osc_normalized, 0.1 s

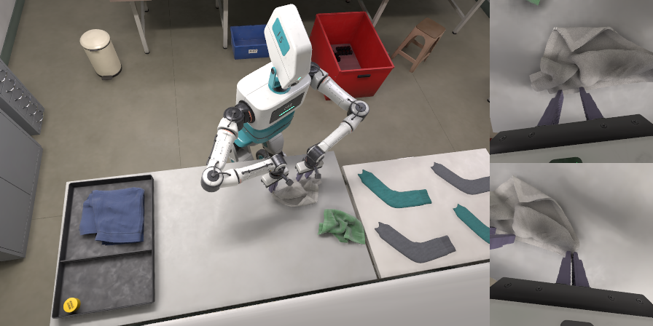R 349 -213 53, 9 -2 -100, -9 -100 1, 4. L 391 -28 27, 0 -1 -100, -31 -95 0, 41. Base. Camera 637 -738 1429, -32 33 -89, 62 78 7

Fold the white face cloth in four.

[0.000, 0.000, 0.000, 0.000, 0.000, 0.000, 1.00, 0.000, 0.000, -0.007, 0.000, 0.000, 0.000, 0.31, 0.000, 0.000, 0.000]
